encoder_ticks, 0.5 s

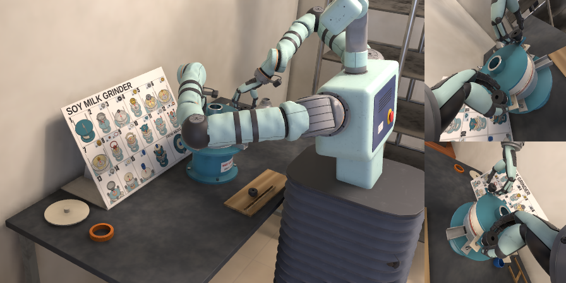R joints 109 60 -95 131 77 -66 95, 428 -54 266, 0 -1 -100, 85 52 -1, 35, tips 12 14 105, 20 61 105, 5 62 105. L joints 72 55 -49 102 111 -78 11, 518 102 266, -1 2 -100, -37 93 2, 35, tips 12 -15 104, 20 -63 105, 5 -63 106. Torso joints 217. Base. Camera -316 1410 978, 45 -76 -46, -85 -53 5
3288,2725,970,3540,2919,1297,3134,35,12,14,105,20,61,105,5,62,105,2863,2678,1485,3204,3309,1161,2169,35,12,-15,104,20,-63,105,5,-63,106,217,0,0,2048

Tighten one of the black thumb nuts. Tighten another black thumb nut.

3142,2752,1109,3346,3472,1440,1912,32,13,18,105,20,60,105,5,61,105,2977,2679,1329,3367,2996,959,3169,32,13,-18,104,20,-61,105,5,-61,106,216,0,0,2048
